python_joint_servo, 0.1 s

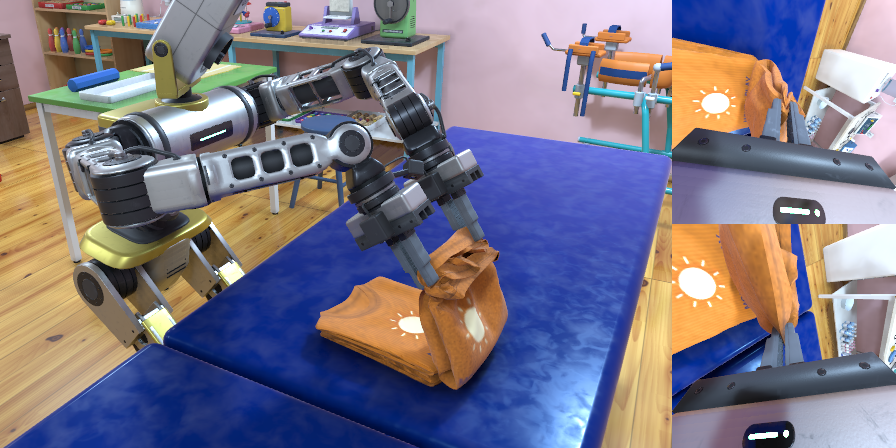R joints 102 32 -91 79 -108 72 -37, 637 -164 183, 59 1 -81, 81 -5 59, 5. L joints 111 4 -108 60 88 -62 -34, 645 -7 183, 59 -8 -81, 81 -5 59, 10. Torso joints 230. Base. Camera 923 -850 615, -48 77 -43, 85 53 -1
right.servo_j([1.775, 0.563, -1.592, 1.387, -1.885, 1.256, -0.645])
right.gripper.move(0.005)
left.servo_j([1.930, 0.071, -1.892, 1.051, 1.538, -1.080, -0.599])
left.gripper.move(0.010)
torso.move(0.230)
base.move(0.000, 0.000, 0.000)

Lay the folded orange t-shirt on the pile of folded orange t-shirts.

right.servo_j([1.771, 0.600, -1.599, 1.475, -1.904, 1.264, -0.592])
right.gripper.move(0.006)
left.servo_j([1.958, 0.104, -1.931, 1.157, 1.534, -1.059, -0.525])
left.gripper.move(0.008)
